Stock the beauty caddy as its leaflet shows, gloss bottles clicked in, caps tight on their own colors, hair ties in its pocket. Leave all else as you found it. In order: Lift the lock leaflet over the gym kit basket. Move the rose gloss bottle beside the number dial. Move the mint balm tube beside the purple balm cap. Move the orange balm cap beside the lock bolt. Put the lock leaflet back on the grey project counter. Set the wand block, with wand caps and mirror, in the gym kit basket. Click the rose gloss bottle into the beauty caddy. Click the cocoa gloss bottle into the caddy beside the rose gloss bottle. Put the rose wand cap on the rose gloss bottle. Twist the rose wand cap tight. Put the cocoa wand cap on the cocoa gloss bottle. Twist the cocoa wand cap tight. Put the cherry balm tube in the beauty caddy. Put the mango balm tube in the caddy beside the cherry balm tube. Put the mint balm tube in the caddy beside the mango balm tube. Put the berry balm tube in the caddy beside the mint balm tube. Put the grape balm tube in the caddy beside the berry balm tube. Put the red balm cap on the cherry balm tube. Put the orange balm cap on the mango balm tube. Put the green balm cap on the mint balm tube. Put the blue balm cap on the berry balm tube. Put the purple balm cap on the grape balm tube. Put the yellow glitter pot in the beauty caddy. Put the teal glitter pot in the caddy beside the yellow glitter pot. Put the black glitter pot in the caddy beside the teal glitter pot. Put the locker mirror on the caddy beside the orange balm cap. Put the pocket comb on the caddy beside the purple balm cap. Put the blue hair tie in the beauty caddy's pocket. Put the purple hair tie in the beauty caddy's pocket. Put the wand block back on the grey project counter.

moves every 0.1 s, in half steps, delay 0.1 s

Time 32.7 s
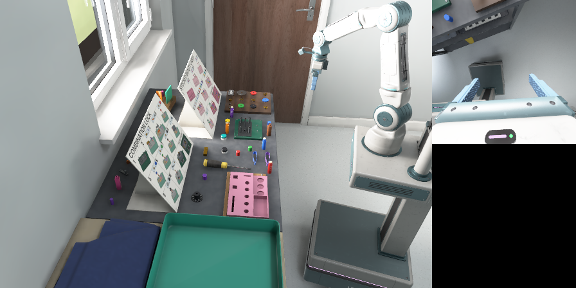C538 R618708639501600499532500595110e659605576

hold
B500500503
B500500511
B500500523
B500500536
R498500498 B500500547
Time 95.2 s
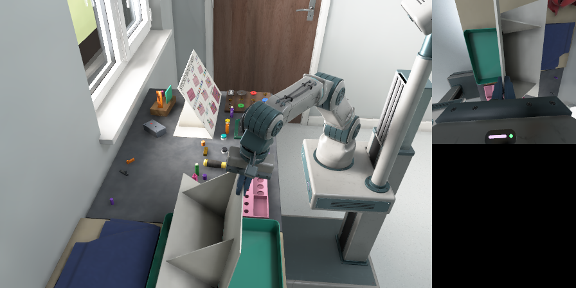C538 R514667413484599502402484509003e577627479

R525498499501500496500
R514498501500500498500
R506500501
hold
hold
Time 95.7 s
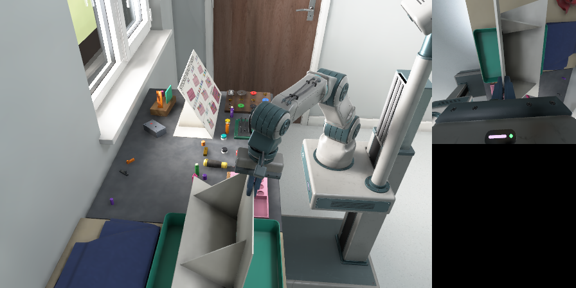C538 R520667412488599501401488509003e579625481

hold
R500488500
R500478502
R496468509
R490462522
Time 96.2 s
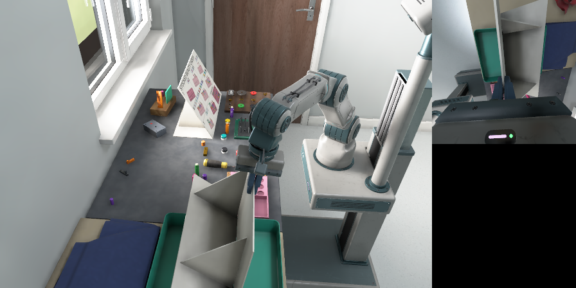C538 R520664412488599501401488509003e579626480

R480470543
R470482559
R463492576500500500500
R459496586500500498500
R458498590
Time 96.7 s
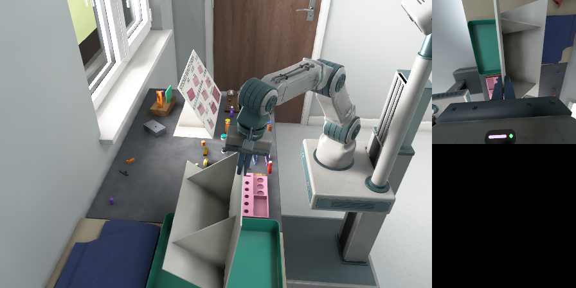C538 R513659427489599501401489509003e578621488

R456496589
R458496590500502500500
R456496589500502498500
R456498589
R456498589e494492529
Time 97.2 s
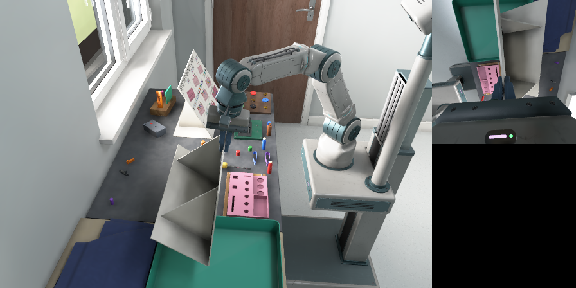C538 R501659450491600500401491510003e577616500

R458496592502500500500e493494527
R458496592e486496528
R456498589500502498500e483500527
R456498589
R456498589
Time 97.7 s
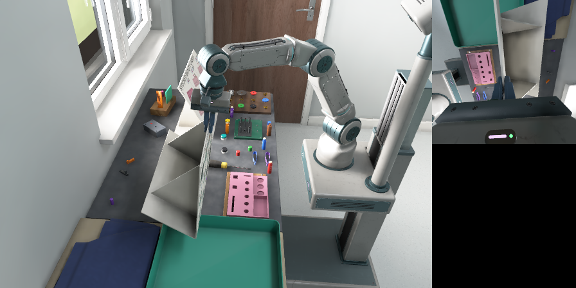C538 R490659474493600500401493510003e574615508

R458498590502500500500
R458498590
R456498589500500498500
R456498589
R457498587
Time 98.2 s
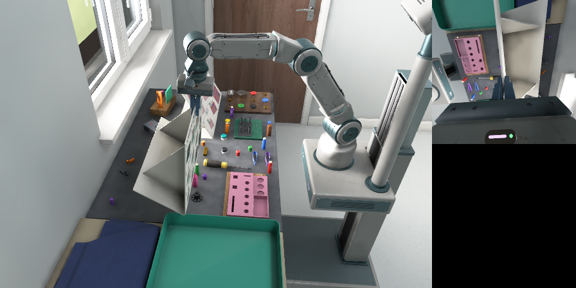C538 R478659498495600500401495509003e566617516

R462500582502502500500
R466506573
R473522554
R483536537500500500500
R492546521
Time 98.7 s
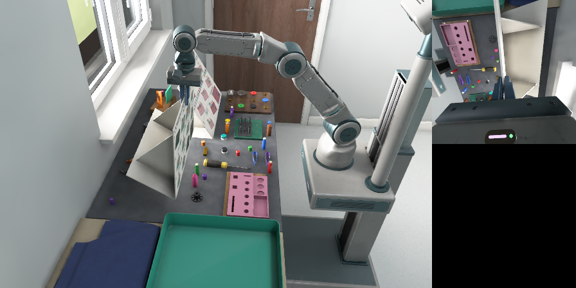C538 R469662516496600501401496510003e557623523

R493554513
R497556507
R498554508
R498548508
R497542506
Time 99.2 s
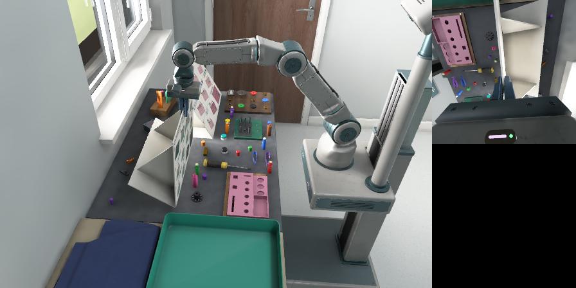C538 R468677519496600501401496510003e558622524

R497530504
R500518502
R502512500
R502508500
R500504500
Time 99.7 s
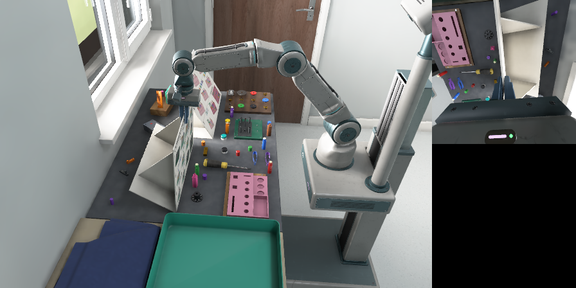C538 R467684520496600500401496510003e558622525

hold
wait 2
R500498500
R500496500500500500540
R500496500500500500540
R500498500500500500540
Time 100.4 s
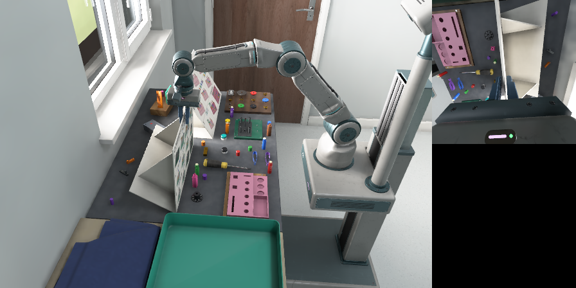C538 R467684520496600500401497510042e557623525

R500500500502500500528
hold
R502500500500500500500
R500500500
R496500501
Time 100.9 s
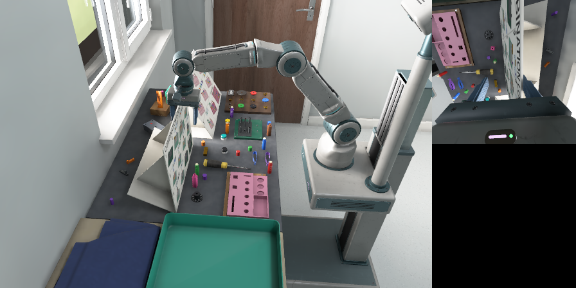C538 R467684520496600500401496510070e557623525

R489500502500500502500
R479500502501500506500
R469500504500500508500
R460502505500500508500
R452502505502500511500
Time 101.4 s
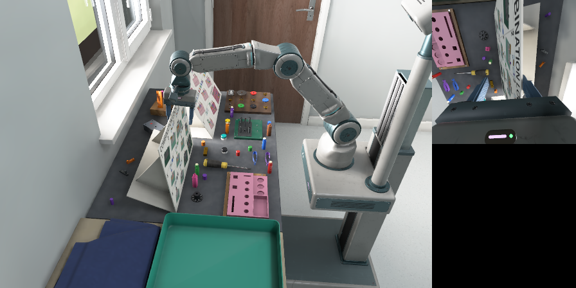C538 R461684521492600501401492510070e554626525

R444506506502500513500
R440510505501500515500
R438514506501500516500
R436516506501500516500
R438520506501500516500
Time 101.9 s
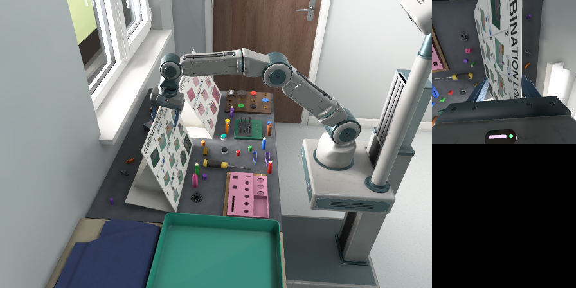C538 R445687522479598502403479510070e545635525

R442524505501500516500
R450524505501500515500
R454524505502500513500
R462522505502500511500
R471518505500500510500
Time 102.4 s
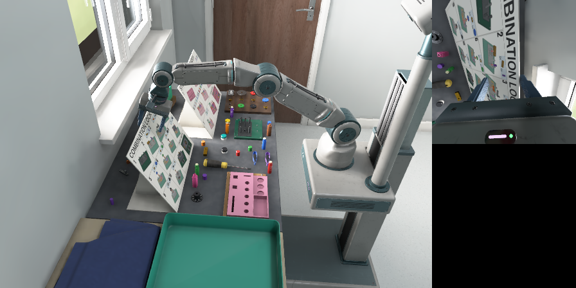C538 R433693523469595503406468509070e540643526

R481512502500500508500
R489508502
R498492500
R508474500
R516458499
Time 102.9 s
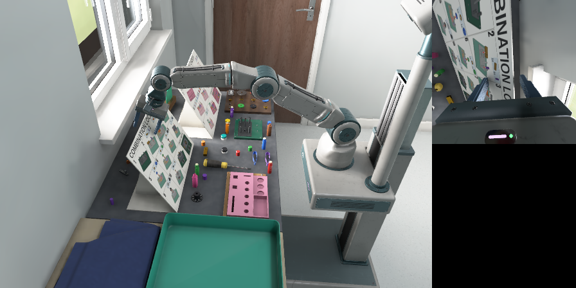C538 R429694524464593503407464509070e538645526

R519452498
R517458497
R513466498
R508482500
hold
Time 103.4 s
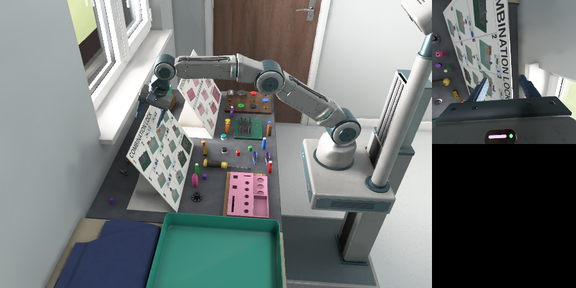C538 R433684523464593503407464509070e541640526

hold
hold
R509498494500492500500
R523498484500484498500
R547494468500476498500e543448490
R566494456501472496500
